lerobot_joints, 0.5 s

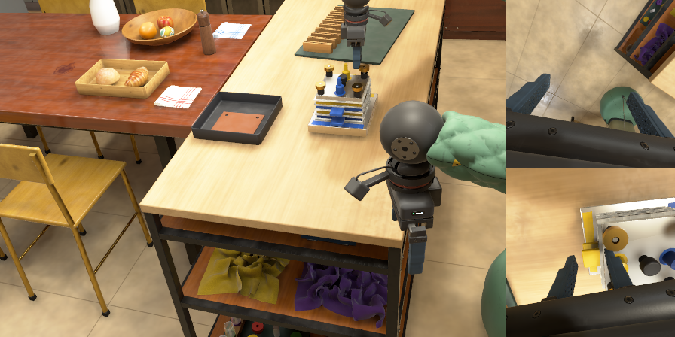R joints 126 60 -115 120 -72 86 -112, 646 -298 145, 0 1 -100, 21 98 1, 40. L joints 142 69 -126 98 108 -100 26, 693 557 262, 0 0 -100, 0 -100 0, 110. Torso joints 460. Base. Camera 858 1207 927, 8 -80 -60, -99 0 -13
{"right_j1.pos": 125.6, "right_j2.pos": 59.7, "right_j3.pos": -115.1, "right_j4.pos": 119.7, "right_j5.pos": -72.3, "right_j6.pos": 86.4, "right_j7.pos": -111.9, "right_grip.pos": 36, "left_j1.pos": 141.8, "left_j2.pos": 68.7, "left_j3.pos": -126.1, "left_j4.pos": 98.2, "left_j5.pos": 108.5, "left_j6.pos": -100.3, "left_j7.pos": 25.5, "left_grip.pos": 100, "t1.pos": 459.9, "forward.pos": 0.0, "left.pos": 0.0, "turn_left.pos": 0.0}

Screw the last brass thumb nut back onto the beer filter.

{"right_j1.pos": 126.6, "right_j2.pos": 61.1, "right_j3.pos": -114.8, "right_j4.pos": 123.9, "right_j5.pos": -72.0, "right_j6.pos": 87.2, "right_j7.pos": -114.9, "right_grip.pos": 36, "left_j1.pos": 141.7, "left_j2.pos": 68.7, "left_j3.pos": -126.1, "left_j4.pos": 98.0, "left_j5.pos": 108.5, "left_j6.pos": -100.2, "left_j7.pos": 25.3, "left_grip.pos": 100, "t1.pos": 459.8, "forward.pos": 0.0, "left.pos": -0.2, "turn_left.pos": 0.0}
